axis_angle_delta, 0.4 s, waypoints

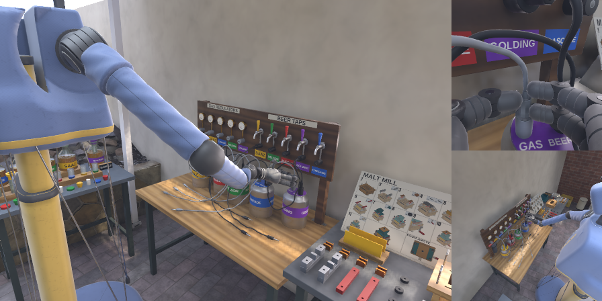R 949 -531 253, 89 -39 -22, -40 -92 -2, 6, tips 0 -17 159, 15 9 160, -15 14 160. Base. Camera -210 -1355 845, 61 73 -31, 77 -63 2

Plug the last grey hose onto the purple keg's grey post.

position: -0.2 -0.1 2.4; rotation: 0.95 0.30 0.00 0.1; gripper: 2.6; thumb: 0.0 -0.8 0.0; index: 0.0 1.8 0.1; middle: 0.0 0.8 0.0
base: 0.0 0.0 0.0
